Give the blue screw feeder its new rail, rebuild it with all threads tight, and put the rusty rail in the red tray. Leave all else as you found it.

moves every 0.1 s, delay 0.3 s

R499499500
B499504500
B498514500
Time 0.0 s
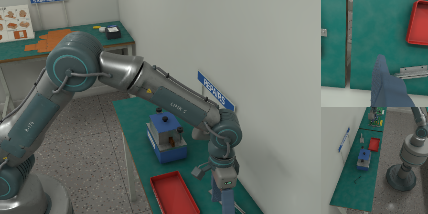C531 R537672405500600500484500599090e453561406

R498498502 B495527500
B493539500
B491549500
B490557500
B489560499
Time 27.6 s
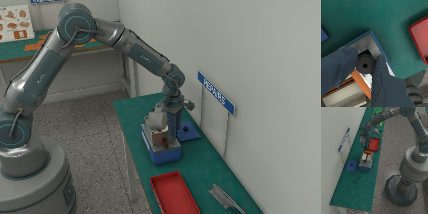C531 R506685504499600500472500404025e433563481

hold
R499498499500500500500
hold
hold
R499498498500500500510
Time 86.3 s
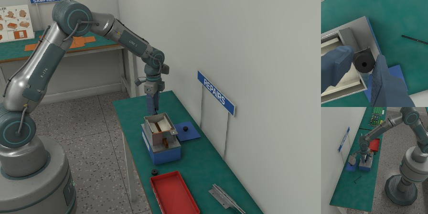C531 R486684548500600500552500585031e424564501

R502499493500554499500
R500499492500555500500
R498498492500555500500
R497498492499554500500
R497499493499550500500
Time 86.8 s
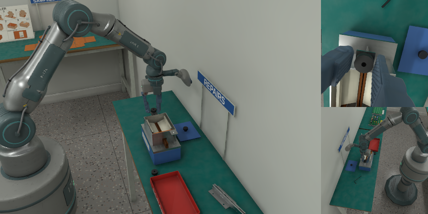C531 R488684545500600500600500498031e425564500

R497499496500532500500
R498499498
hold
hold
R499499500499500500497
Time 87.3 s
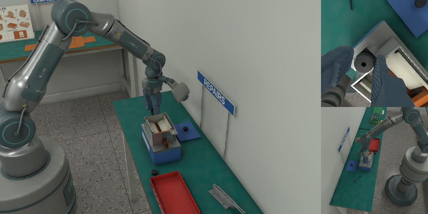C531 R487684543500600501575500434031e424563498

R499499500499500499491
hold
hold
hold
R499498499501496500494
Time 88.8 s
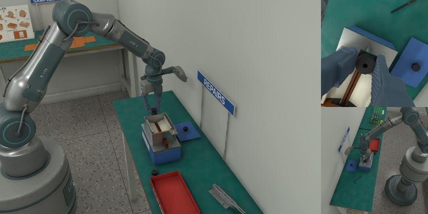C531 R486684547501600500578500563025e424564501

R494498499500445501500
R494498498500445501500
R494498497500445501500
R495498496500445501500
R495498495500445501500
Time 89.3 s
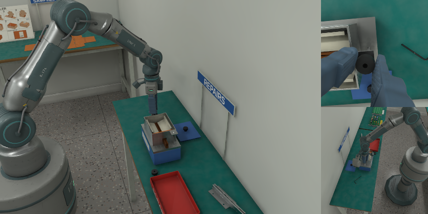C531 R484684548501600500484500599025e422563501

R496498494499446500500
R497498493499446500500
R498498493499445500500
R499498493499445500500
R500498493499445500500
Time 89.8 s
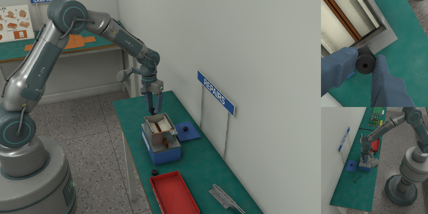C531 R481684546500600500407500536025e421561500

R502498493499445500500
R503498494499445500500
R504498494500446500500
R504498495500446500500
R505498496500445499500
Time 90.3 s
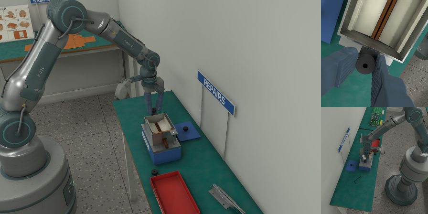C531 R482684543500600500422500437025e421561499

R505498497500449499500
R503498498499468499500
hold
hold
R499498499501500500500
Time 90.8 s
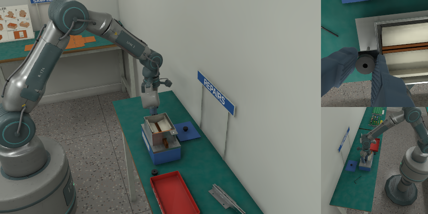C531 R484684542500600499502499400025e423561498

hold
hold
R499499499500499500500
R500498499500493500500
R501498499500486500500
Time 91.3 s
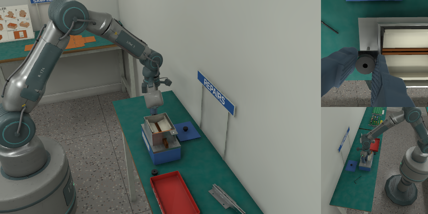C531 R484684542500600500502500400025e422561498

R501497499500483500500
R501496499500483500500
R501494499500484500500
R501494499500486500500
R500496499500492499500
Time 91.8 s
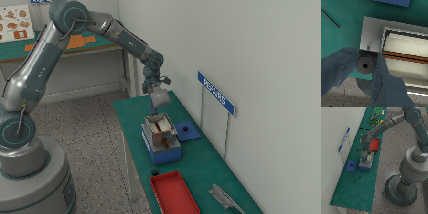C531 R485683542500600500526500404025e423562498

hold
hold
hold
R500481502500504500500
R502467506500510500500
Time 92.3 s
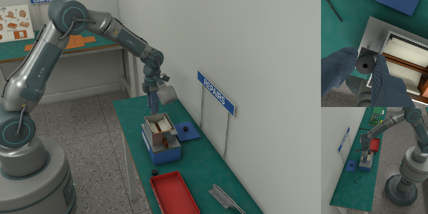C531 R485682542501600499539499408025e422561498

R504475514500521500500
R507493520500531500500
R509504524500536500500
R509506524500536500500
R508505523500536500500
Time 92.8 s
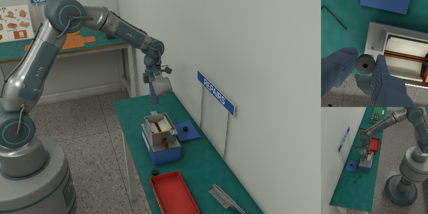C531 R488673548501600499509499400025e421561499

R507505523500536500500
R507508524500536500500
R508511524501536500500
R508516523501536500500
R508521522500535500500
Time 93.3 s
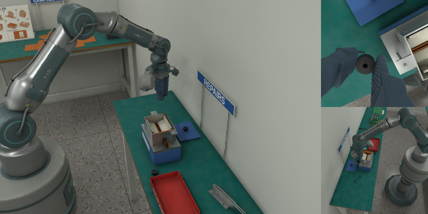C531 R493678562499600498444498417025e427571508

R507533520500530500500
R505544516501524499500
R503551508501514499500
R500552501501505500500
R499551498
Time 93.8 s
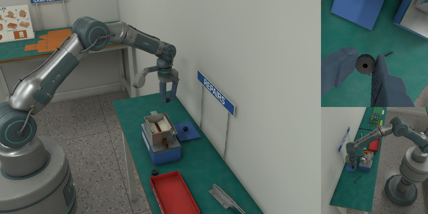C531 R497694574498600498407498464025e434586518

R499545498
R499526499
R499507499
hold
hold
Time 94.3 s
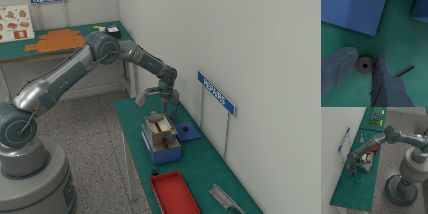C531 R498719574498600499405498468025e440599523

hold
R500499499
R500500499
R499501499
R499502499
R499502499
